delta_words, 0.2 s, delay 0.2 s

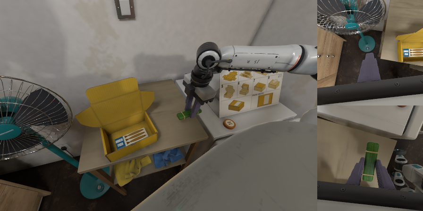R 143 402 351, 0 100 4, 38 4 -92, 33. L -380 173 115, -21 93 31, 84 0 55, 0. Base. Head -33 46. Camera 1368, 0 72 70, 100 0 0

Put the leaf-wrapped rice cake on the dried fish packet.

R left 136 near 33 tipnear 1 ccw 3 close 2 L right 0 tipaway 0 open 1 E500500
